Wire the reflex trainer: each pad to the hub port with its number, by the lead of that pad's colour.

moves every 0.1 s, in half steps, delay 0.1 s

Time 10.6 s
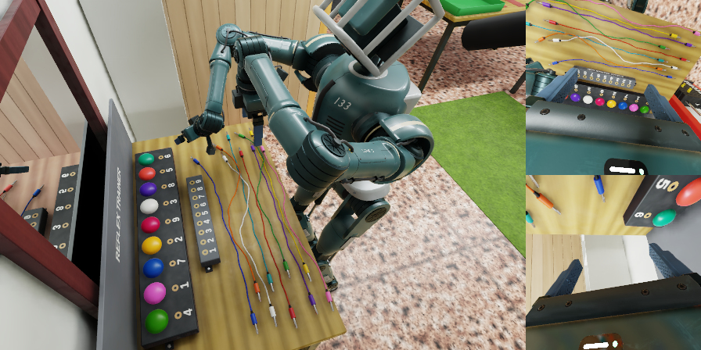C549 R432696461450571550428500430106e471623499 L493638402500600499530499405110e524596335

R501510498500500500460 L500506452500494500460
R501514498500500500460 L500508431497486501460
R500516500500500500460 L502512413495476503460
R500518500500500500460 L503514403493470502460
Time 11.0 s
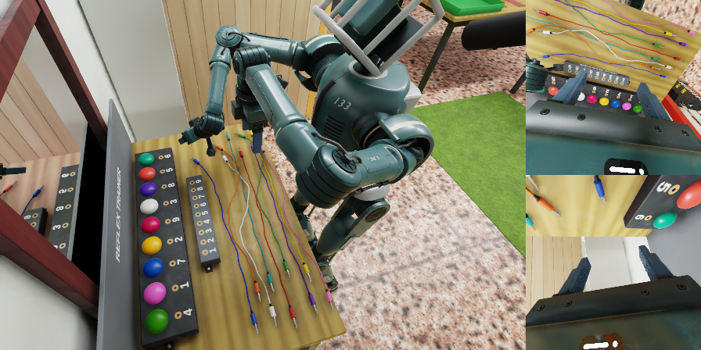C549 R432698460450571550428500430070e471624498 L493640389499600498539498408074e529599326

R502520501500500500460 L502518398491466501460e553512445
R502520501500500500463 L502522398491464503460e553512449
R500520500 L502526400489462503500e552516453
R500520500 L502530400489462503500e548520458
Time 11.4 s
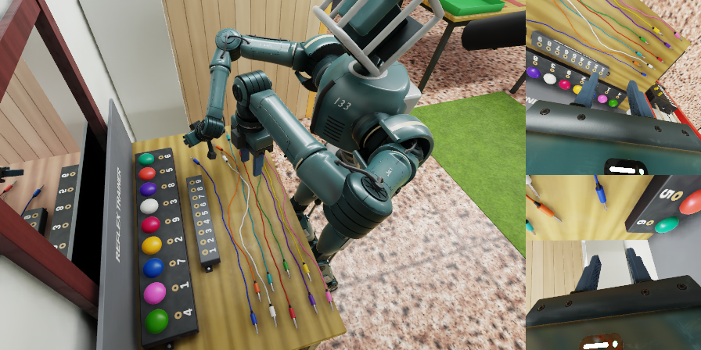C549 R432702461450571550428499430034e471627497 L494644368499600491561494421038e540602314

R500520500 L502536400489464503500
R501520498 L502540404487466502500
R501520498 L502546406487466502500
R500520500 L501550410486464504500
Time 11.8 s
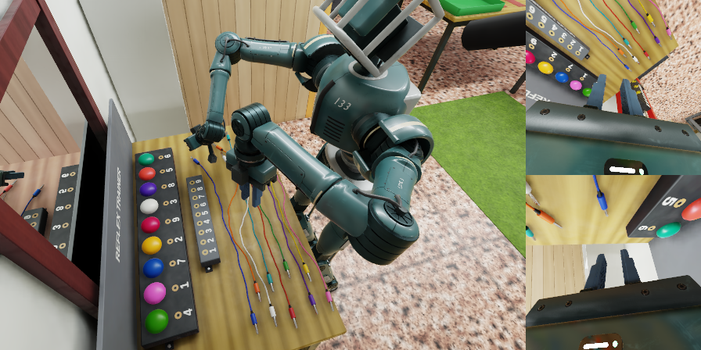C549 R432707460450571551428500430024e470629496 L494653347500599483579489440025e549608307

R500520500501500498500 L502556413484464504500
R500520500 L503562417482466503500
R500520500 L501568423482468505500e521520486
R500520500 L501574429482468505500
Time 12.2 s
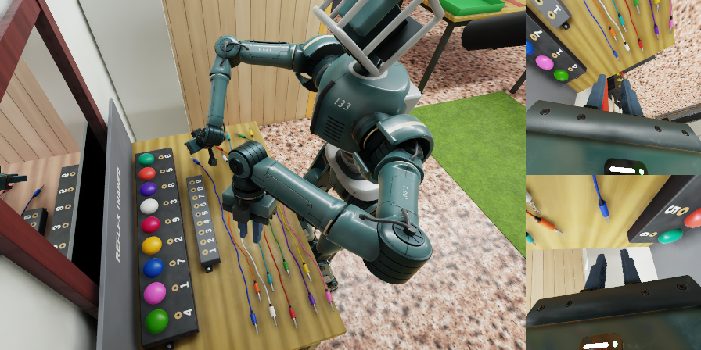C549 R432711460451571551428501430024e470632495 L495666330503596472592486463025e555613303

R500520500 L501578435482468505500
R500520500 L501586442479468506500
R500518500 L501590450479470506500
R500518500 L501594456477470506500
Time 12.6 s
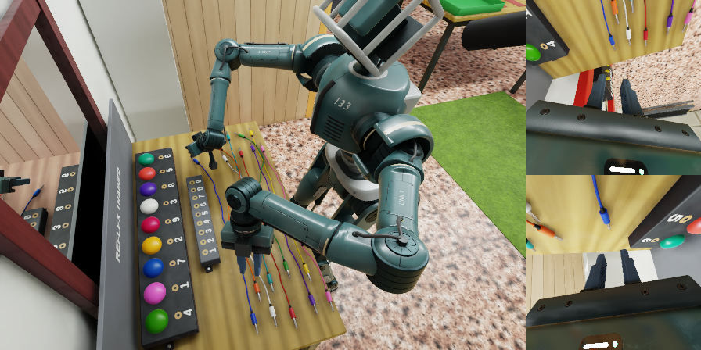C549 R432715460451571551428500430024e470634494 L495683317508591460598486487025e554620302

R500520500 L501596463477470506500
R500520500 L501598471475472507500
R500520500 L500600479475474507500
R500520500 L500600485473476506500
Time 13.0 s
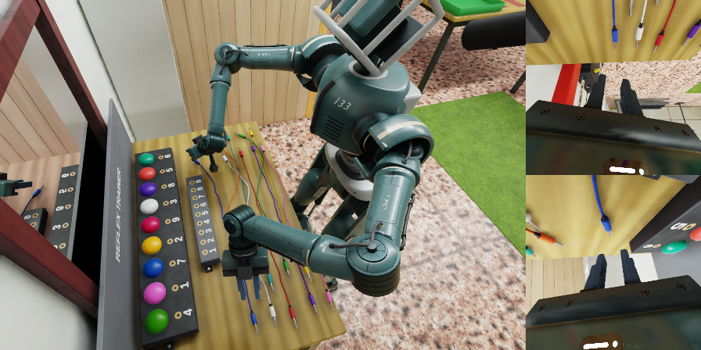C549 R432718461451571551428501430024e470636493 L495701311513584448599489507025e549626303

R500518500 L499592489472478508500e447546530
R500514500 L500580494472480508500
R500510500 L501556498479484508500
R500506500 L499534502486490506500
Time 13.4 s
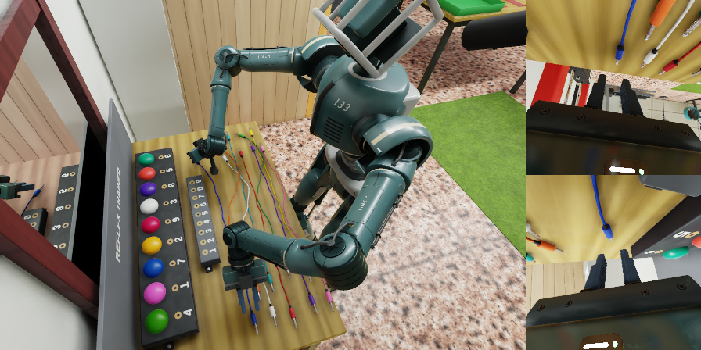C549 R432722461451571551428500430024e470639492 L495719309519574435597497524025e538636309

L499516502493496502500
hold
L500500500500500500500
hold
R500504500 L503502499
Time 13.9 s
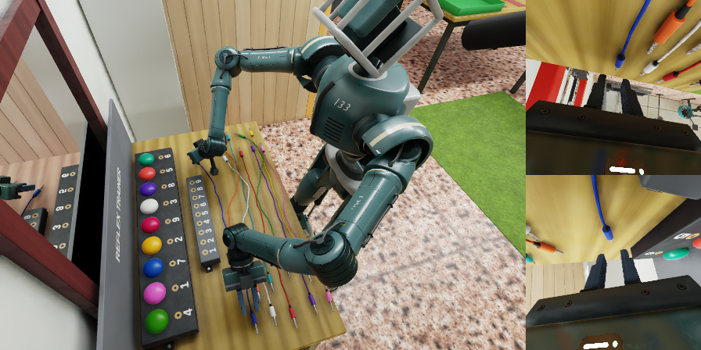C549 R432722461451571551428500430024e470639492 L495722309519571432596500527025e535640312

R499522502 L509518492500498500500
R501542504500498500500 L514538488500496500500
R501552504 L511550491500494500500
R499550502 L503550497500494500500
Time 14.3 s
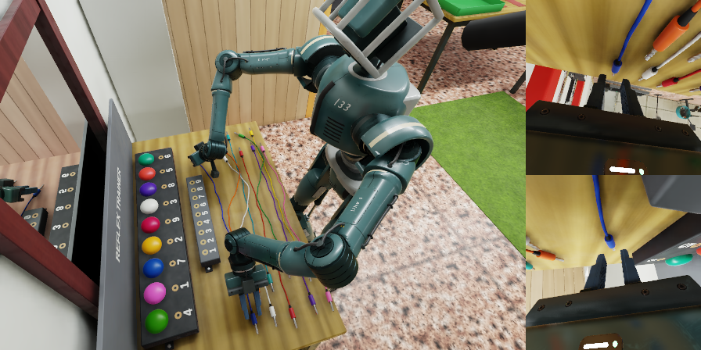C549 R432730461450571551429501430024e470643491 L497729308521571432595500530025e535643313

R500532500 L500532500
L500512500
hold
R500500500499500502476 L500500500500500500475
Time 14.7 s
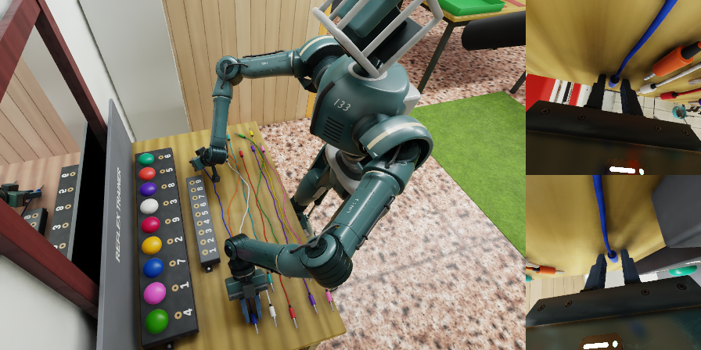C549 R432734461450571550429501429024e471646489 L497733307522571433595500531025e534646314

L500500500
hold
hold
hold
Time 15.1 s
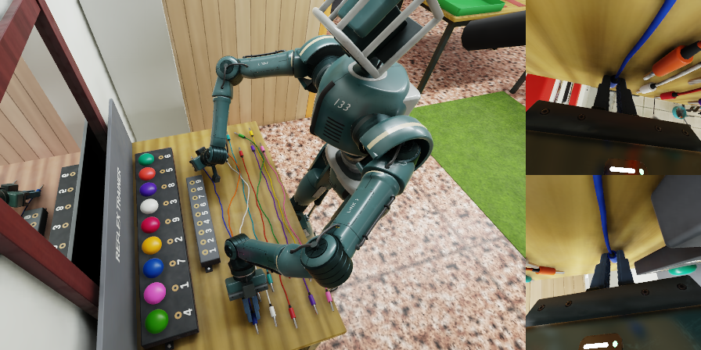C549 R432734461450570550429500429012e471646489 L497733307522571433595500531012e534646314

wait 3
R500494500 L500492500
R500486500498500499500 L498484499
R501474498494502498500 L495470503505498504500
R499464497489506496500 L492456506508496507500
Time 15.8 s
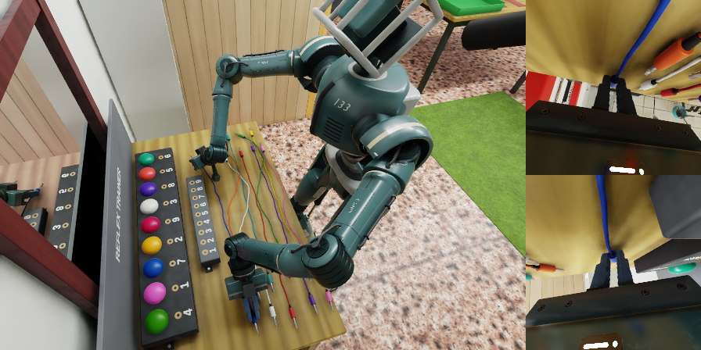C549 R432731461450572549429499430012e471644491 L497730308522572434595501532012e535644313

R500454492480512496500 L484444510515494511500
R501450490473516494500 L477442514522492515500
R501448482469516492500e503462537 L469444518526490518500
R503450478469518492500 L464448520526490518500
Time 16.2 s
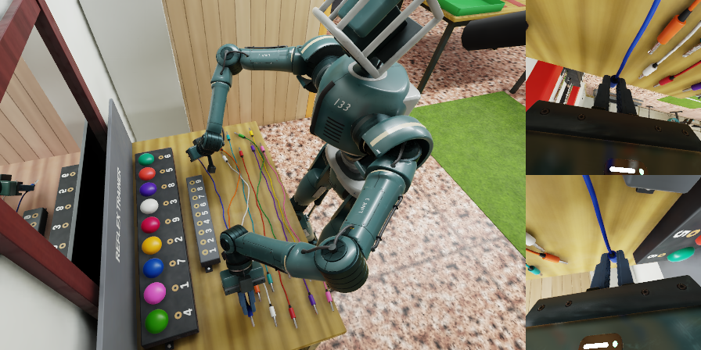C549 R432722459457580542423491437012e471639497 L494720310518581444593505536012e539639309

R504454472469518492500 L457454524526490518500
R505458470469518492500 L454460528526490518500
R504458466467518492500 L451462529526490518500
R505462462467518492500 L449466528525490520500
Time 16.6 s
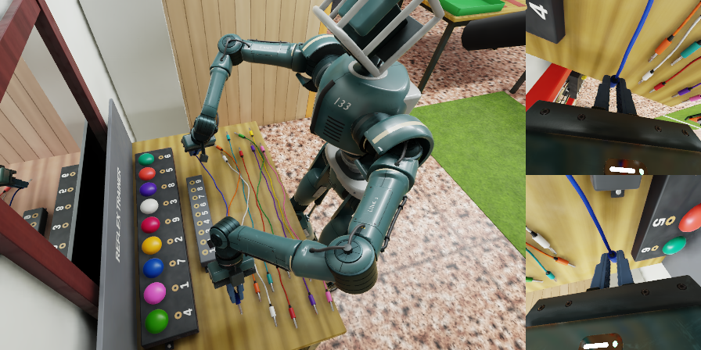C549 R433712452467591525414482453012e472633505 L483709316509592463589510545012e542633307

R506466460469518492500 L447470530525490520500
R505468458469518492500 L446474532526490518500
R506472454468518494500 L444476533526490518500
R506474454466518494500 L444480533526490518500
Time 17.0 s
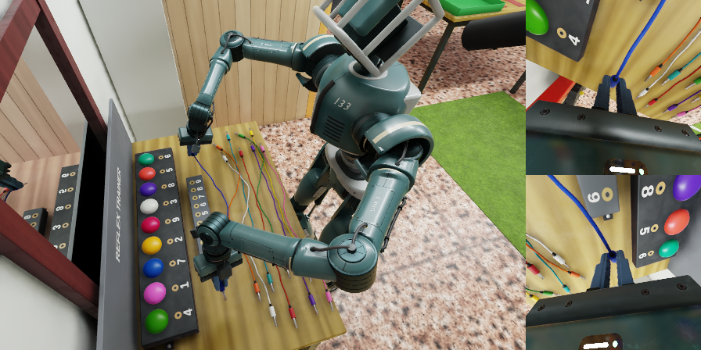C549 R434705443473596507408477469012e473632507 L472704322498598481583513554012e541633307

R508478452467516492500 L444482533525490520500
R507480452467516492500 L444484533527490521500
R507482450469518492500 L443486535528490519500
R507484450469518492500 L444488533526490518500
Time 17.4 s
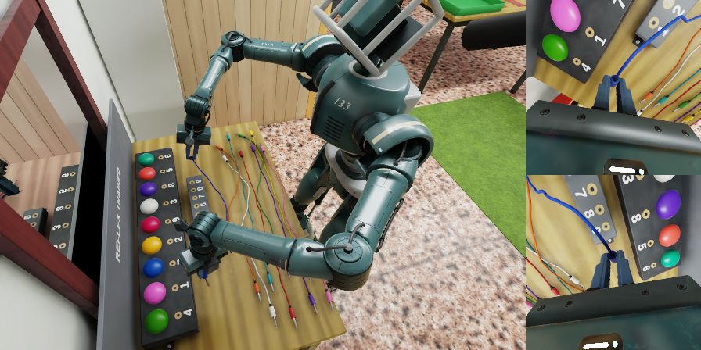C549 R436700433478597487404477487012e474633509 L460700329485599499577513562012e539634308

R508488448469518492500 L444490533525490520500
R508490448467518492500 L443492535525490520500
R508492446466518494500 L441494534525490520500
R508498446466518494500 L441498534526490518500
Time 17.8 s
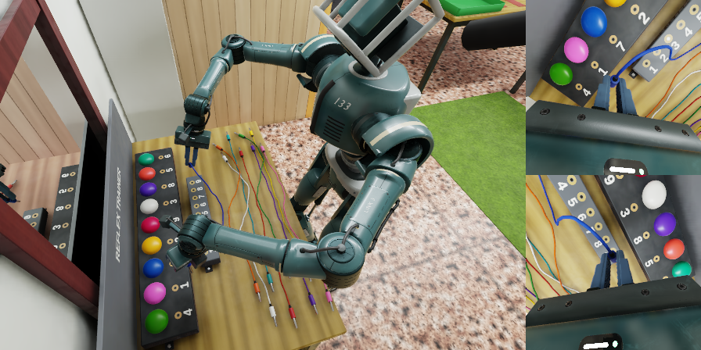C549 R437698424480593470402480503012e474636509 L450698336472595513571511569012e537637310

R508504446467518492500e502518501 L441502534526490518500
R508510448469516492500 L444506533525490520500
R505522456469516492500 L446516532525490520500
R504534466466518494500 L454530528526490518500
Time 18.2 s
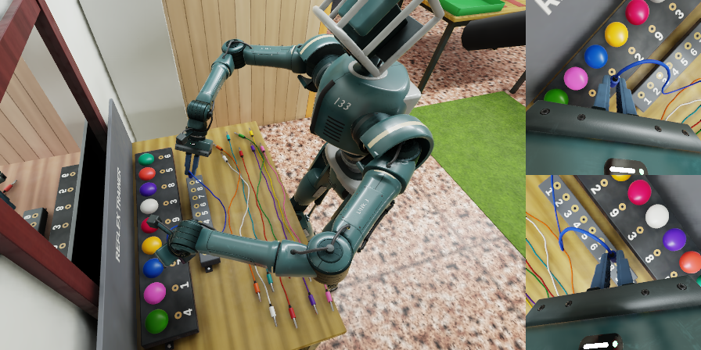C549 R438700413480585452403487519011e474640509 L438699343458587527565507576012e534642313

R502540480466518494500 L467540519526490518500
R502538492469518492500 L482544509525490520500
R501528498476514495500 L495536503520492517500
R503518499484508497500 L500524500512494510500
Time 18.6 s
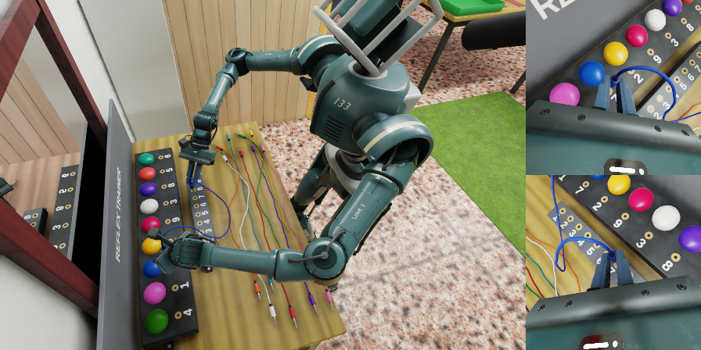C549 R439708409476574437406498533011e477649511 L431708346445574539559501581012e534652316

R500508500492504500500 L500510500505496504500
hold
hold
hold
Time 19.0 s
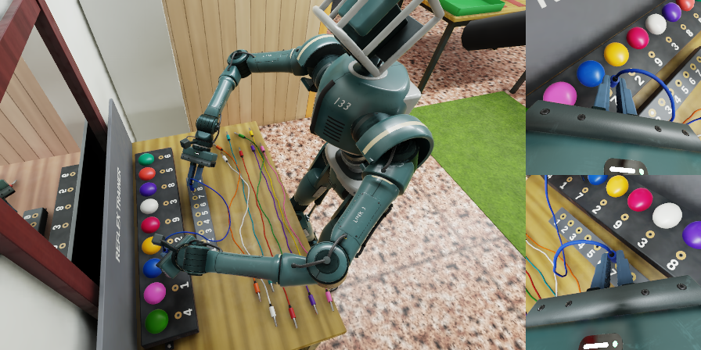C549 R439709409475571434407500536011e479652513 L431710346442571540557500582012e536655315

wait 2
R499504502 L503500497
R499508504 L506502494
R499514504 L508510494
R499518502 L508516496
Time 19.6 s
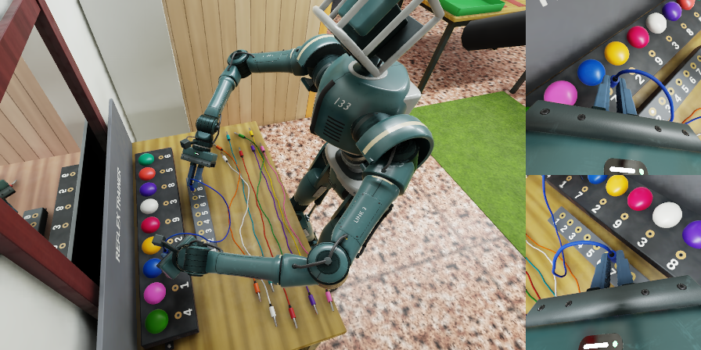C549 R439710410475571434407500536011e479653513 L432710345442571540557500582012e537655315

R500522500 L505520497
R500522500 L501522498
R500520500 L500522500
R500520500 L500522500
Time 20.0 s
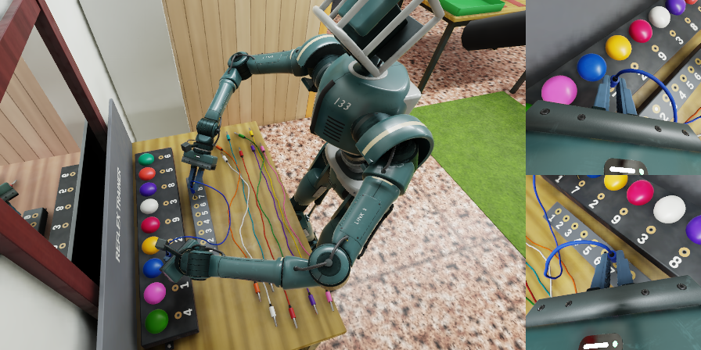C549 R439715410475571434407500536011e479655513 L433714345442571540557500582012e537658316

R500518500 L500518500
R500512500 L500512500
R500506500
L501502498500500500500
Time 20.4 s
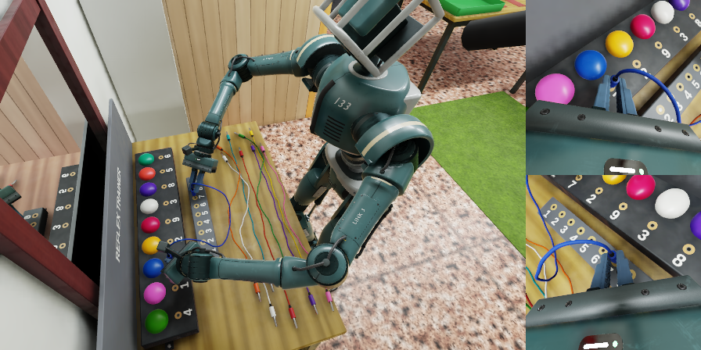C549 R439718410475571434407500536011e479656512 L433717345442571541557500582012e537659316

hold
hold
R500506500 L501504498
R500514500 L501506498
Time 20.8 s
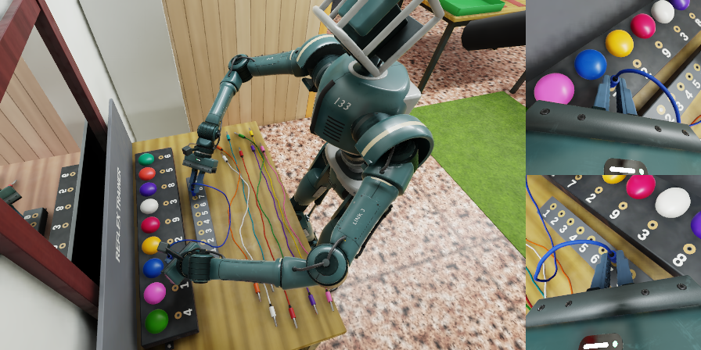C549 R439718410475571434407500536011e479657512 L433717345442571541557500582012e537659316

R501522503 L501508498
R501530504 L501510498
R501534504501500498500 L501512498
R503536505 L501512496
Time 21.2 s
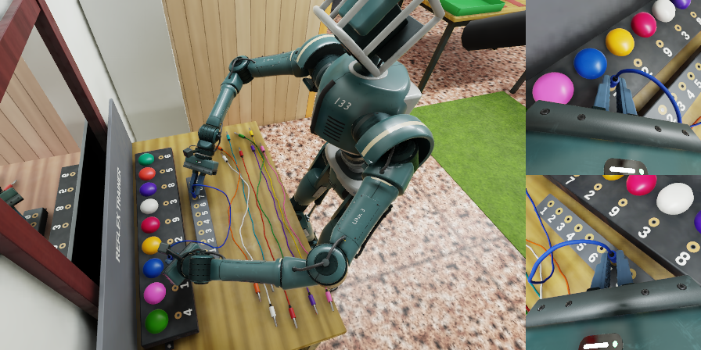C549 R439721410475569432406500535011e480658512 L433718345441570541557500582012e537660317

R503540505e500508492 L501514496
R501538504e499506491 L503512497
L503510497
R500532506
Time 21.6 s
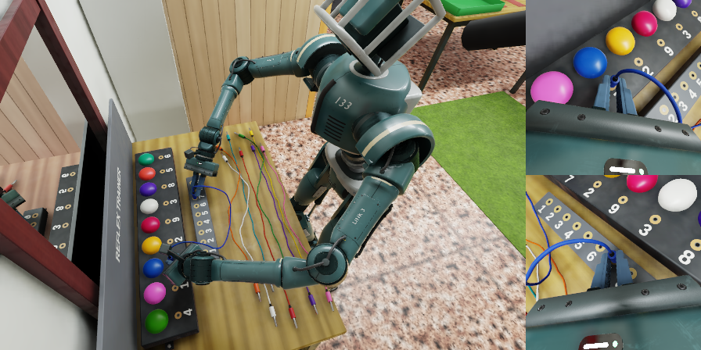C549 R439723410474568431406500535011e480659512 L433719345441570541557501582012e537661317

hold
L501508496
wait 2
R501536504 L503514497
R501538504 L504522495
R501534504 L504530495
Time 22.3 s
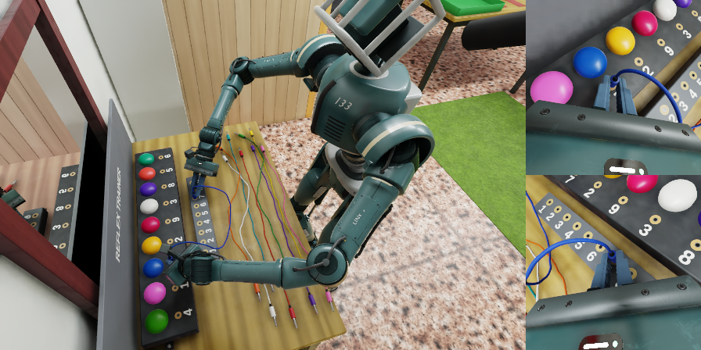C549 R439723410474568431406500535011e480659512 L433720345441570541557500582012e537661317

R501526504 L506536495
R499520502 L506540495
R500514500 L506540494
R498510499
